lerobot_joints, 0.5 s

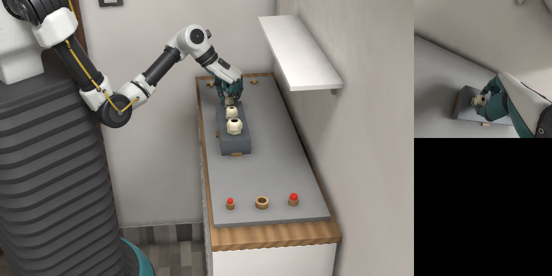R joints 13 9 103 -21 -93 51, 459 -360 101, 1 1 -100, 55 -83 0, 12, tips 14 28 124, 16 64 125, 7 45 63, -10 43 56, -22 42 51. Torso joints 440. Base. Camera -474 -1275 796, 57 62 -54, 72 -69 -3
{"j1.pos": 13.1, "j2.pos": 9.1, "j3.pos": 103.4, "j4.pos": -20.9, "j5.pos": -93.5, "j6.pos": 50.8, "grip.pos": 12, "thumb_x.pos": 14.2, "thumb_y.pos": 27.5, "thumb_z.pos": 124.4, "index_x.pos": 15.6, "index_y.pos": 63.9, "index_z.pos": 125.4, "middle_x.pos": 6.8, "middle_y.pos": 44.8, "middle_z.pos": 63.1, "ring_x.pos": -9.9, "ring_y.pos": 43.2, "ring_z.pos": 55.6, "little_x.pos": -22.0, "little_y.pos": 41.8, "little_z.pos": 50.9, "t1.pos": 440.0, "forward.pos": 0.0, "left.pos": 0.0, "turn_left.pos": 0.0}

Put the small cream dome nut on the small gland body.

{"j1.pos": 20.2, "j2.pos": 4.3, "j3.pos": 92.6, "j4.pos": -33.8, "j5.pos": -103.2, "j6.pos": 70.2, "grip.pos": 14, "thumb_x.pos": 13.7, "thumb_y.pos": 25.5, "thumb_z.pos": 124.1, "index_x.pos": 15.4, "index_y.pos": 66.1, "index_z.pos": 125.4, "middle_x.pos": 6.8, "middle_y.pos": 44.8, "middle_z.pos": 63.1, "ring_x.pos": -9.9, "ring_y.pos": 43.5, "ring_z.pos": 55.4, "little_x.pos": -21.6, "little_y.pos": 41.8, "little_z.pos": 51.0, "t1.pos": 439.9, "forward.pos": 0.0, "left.pos": 0.0, "turn_left.pos": 0.0}
